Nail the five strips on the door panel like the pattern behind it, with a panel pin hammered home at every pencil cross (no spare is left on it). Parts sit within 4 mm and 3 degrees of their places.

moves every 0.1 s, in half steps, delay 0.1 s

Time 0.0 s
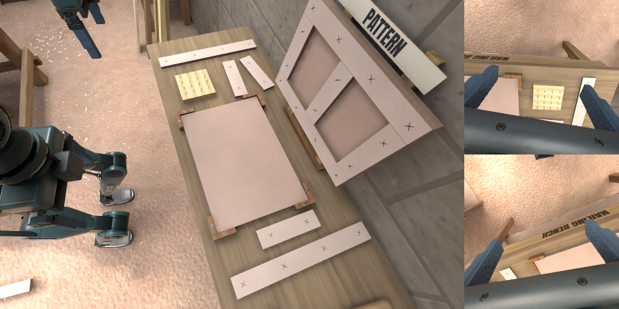C564 R444597278500600499484501599110e422555207 L431591370499600500483500599110e388548429

hold
B503499501
B510495503
B520489507
B530484511
B539479514
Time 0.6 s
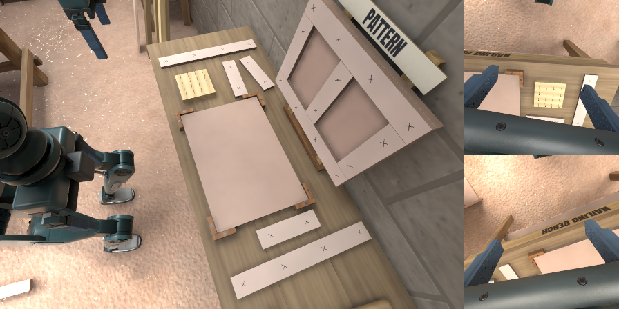C564 R455596277500600499482501598110e432555206 L440591368499600500481500598110e394548427

B546476516
B553473518
B556471519
B559469520
B559470520
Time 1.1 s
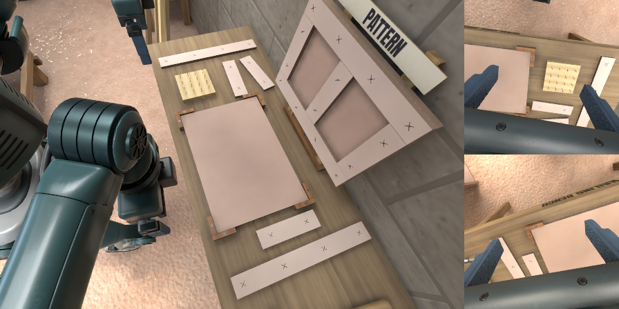C564 R485597275500600499476501597110e470555203 L465591365499600500475500597110e416548421

B558470520
B555472519
B549475517
B543478515
B535481512
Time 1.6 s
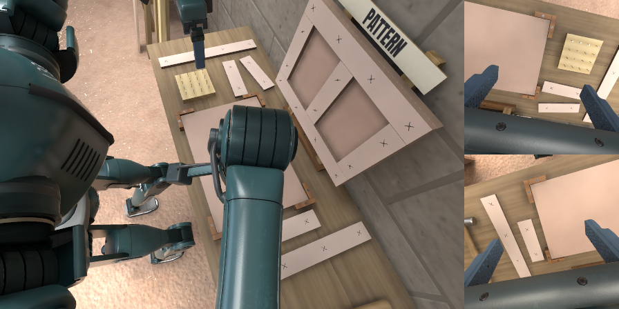C564 R518597275500600499469500595110e507555203 L491591364499600500468500595110e439548416

B525486509
B516492506
B507497502
hold
hold
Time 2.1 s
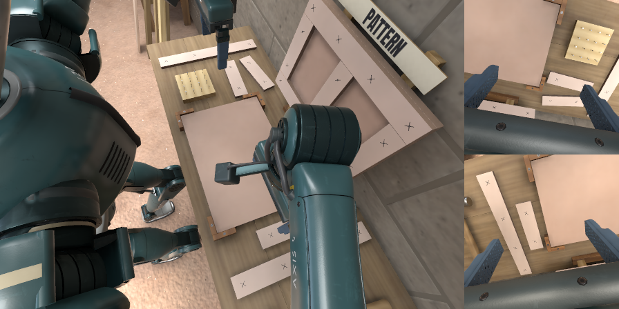C564 R527597276500600499468500595110e518555203 L499591364499600500466500594110e446548415

hold
hold
hold
hold
R509516491500500500460 L501508510500488500460
R521534481500500500460 L499516522500476500460
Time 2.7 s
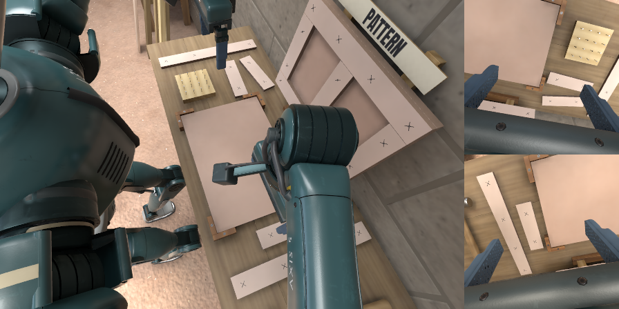C564 R527597276500600500468500595110e518555202 L499591364499600500466500594110e445548416

R530554470500498500460 L500524532500464500460
R538564461500498500462 L499528538500454500463
R543574455 L500530544500448500500
R543574455 L500532546500448500500
R543576455 L500534546500446500500e469516516
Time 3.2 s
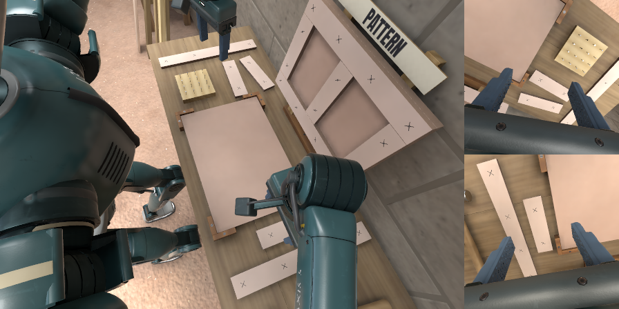C564 R538615265499600500467500594063e515566194 L498599376499600500429499570062e439553420

R542576457500498498500 L500532546500446500500e472512512
R542576457 L500530546500448498500e472514512
R543576455 L500532546500448498500
R542570457500498500500 L498534544500448500500
R542564459 L498532544500448500500
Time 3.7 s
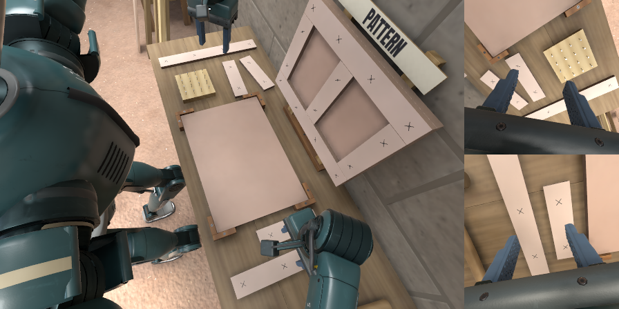C564 R549636253499600500465500594061e512573189 L498608388500600500404500527061e432558423

R535548467 L500530544500448500500
R526530473 L500532544500448500500
R514514486e498494500 L500532544500448500500
Re500494500 L498532544500448500500e481512505
L498532544500448500500e483506504
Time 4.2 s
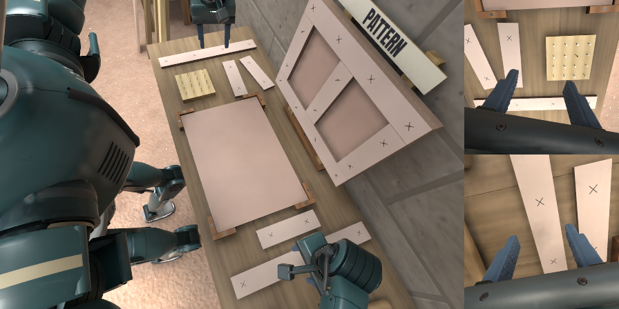C564 R555643248500600500465500594061e511575189 L497616399500600500401500483061e427563425

L500530544500448500500
L500532542500448500500
L498532542500448500500
L498532542500448500500
L500530542500448500500
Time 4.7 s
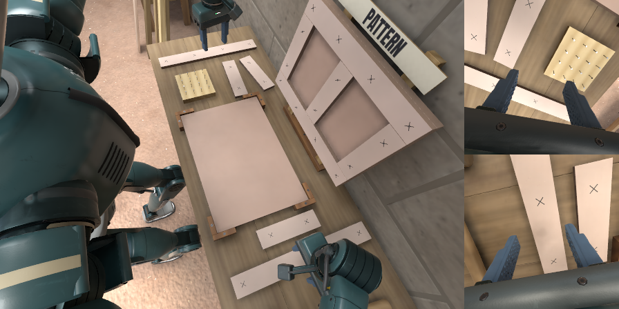C564 R555643248500600500465500594061e511575189 L497625410500600500421499438061e424566426

L500530542502448500500
L498530540502448500500
L498532540500448500500
L500532542500448500500e496506501
L500530542500448500500e500500500
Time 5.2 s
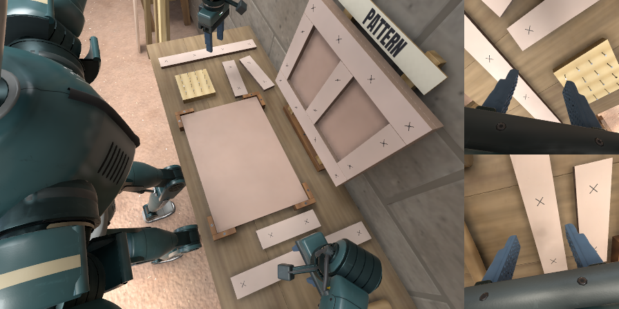C564 R555643248500600500465500594061e511575189 L496633422499600500460500408061e423569427

L498528542500448500500
L500528544500448500500
L500530546500448500500
L499528548500450500500
L499522550500454500500
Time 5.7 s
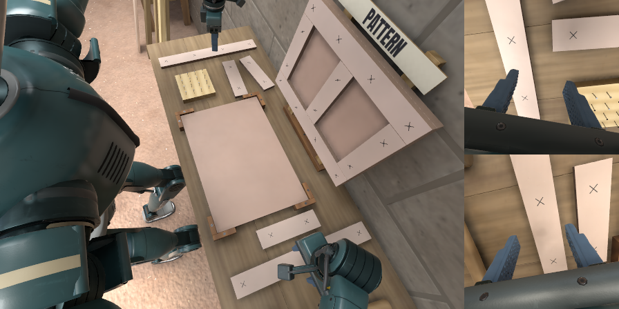C564 R555643248500600500465500594061e511575189 L496642435499600500514500401061e424570427

L498516542502464500500
L498512532502474500500
L499506518500486500500
hold
hold
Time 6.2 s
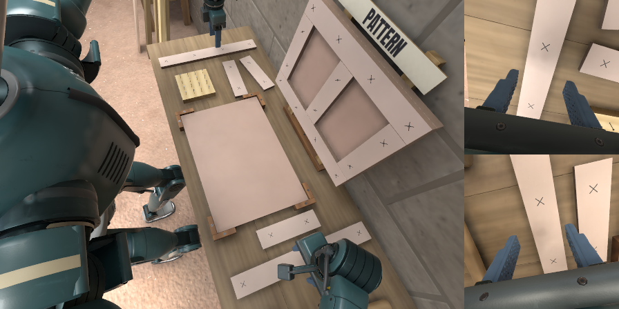C564 R555643248500600500465500594061e511575189 L495645443499600500534500406061e425571427

hold
R499518504
R499538508500502500500
R499550506
R501550504
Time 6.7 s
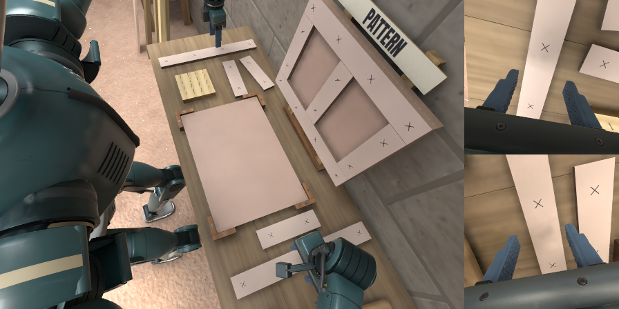C564 R555648249500600500466500594061e512577190 L495645443499600500533500406061e425571427

R500544502
R500532500
R500518500
hold
hold
